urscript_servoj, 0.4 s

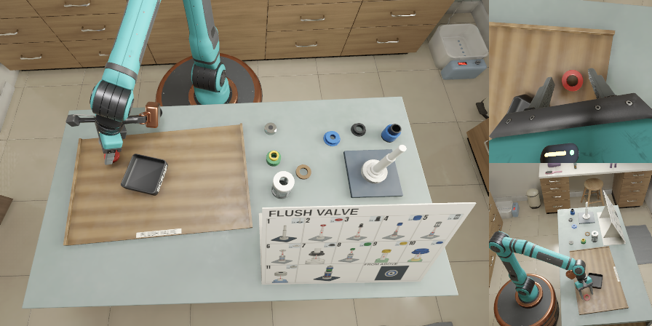R joints 54 -9 115 -28 55 -119, 324 -513 932, -12 -51 -85, -97 22 0, 66. Base. Camera 868 -363 1688, -31 20 -93, 60 80 -3
servoj([0.9450, -0.1557, 2.0109, -0.4965, 0.9665, -2.0715])
rq_move(103)
set_base([0.000, 0.000, 0.0000])

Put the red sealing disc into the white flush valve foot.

servoj([0.9422, -0.1456, 2.0526, -0.5150, 0.9229, -2.0385])
